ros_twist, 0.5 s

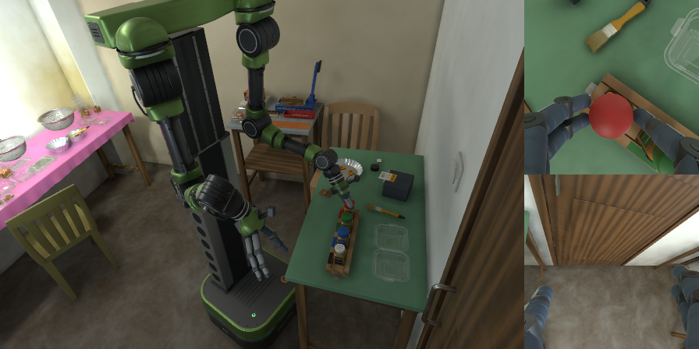R 525 -299 389, 69 -13 -72, 27 -87 41, 126, tips 0 -75 146, 12 74 147, -12 74 147. L 446 266 107, 17 34 -93, 78 -62 -8, 45, tips 0 32 145, 12 -31 147, -12 -31 147. Base. Camera 918 -687 1091, -57 56 -61, 76 64 -11

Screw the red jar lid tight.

right_twist: {linear: {x: 0.000, y: 0.000, z: 0.000}, angular: {x: 0.00, y: 0.00, z: 0.00}}
right_gripper: {position: 0.126}
right_thumb: {thumb_x: 0.000, thumb_y: 0.000, thumb_z: 0.000}
right_index: {index_x: 0.000, index_y: 0.000, index_z: 0.000}
right_middle: {middle_x: 0.000, middle_y: 0.000, middle_z: 0.000}
left_twist: {linear: {x: 0.004, y: -0.001, z: -0.001}, angular: {x: 0.00, y: 0.00, z: 0.45}}
left_gripper: {position: 0.046}
left_thumb: {thumb_x: 0.000, thumb_y: 0.000, thumb_z: 0.000}
left_index: {index_x: 0.000, index_y: 0.000, index_z: 0.000}
left_middle: {middle_x: 0.000, middle_y: 0.000, middle_z: 0.000}
cmd_vel: {linear: {x: 0.000, y: 0.000}, angular: {z: 0.000}}
